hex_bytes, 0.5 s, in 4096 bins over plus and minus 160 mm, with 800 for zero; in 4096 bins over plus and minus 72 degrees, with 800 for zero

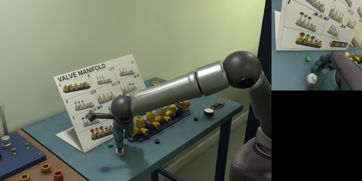R -66 595 911, 0 100 0, -8 0 100, 35, tips 15 22 124, 23 73 126, 6 72 125, -10 40 66, -21 39 59. Base. Camera 632, 0 38 92, 100 1 0

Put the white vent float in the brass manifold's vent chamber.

800800800800800800CB98008737FE8037647FD8017847FE800800800800800800800800800
